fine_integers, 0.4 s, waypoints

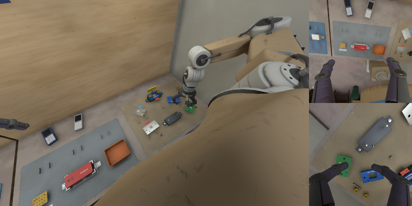R 225 -421 76, 0 0 -100, 82 57 0, 53, tips 0 -37 138, 0 33 135. L 358 197 373, 0 0 -100, 0 -100 0, 126, tips 0 75 146, 0 -74 147. Base. Head -42 54. Camera 71 -51 605, 43 -39 -82, -67 -75 0
22473,-42092,7587,-14544,-27804,-29,5327,0,-3672,13842,0,3315,13517,35759,19716,37278,-31414,0,31,12610,0,7455,14602,0,-7401,14657,0,0,0,-7302,9511

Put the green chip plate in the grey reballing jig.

19580,-49390,5399,-17251,-26253,33,5596,0,-3635,13619,0,3579,13595,35734,19769,37288,-31404,-9,29,12610,0,7455,14602,0,-7401,14657,14,7,2,-7280,9505
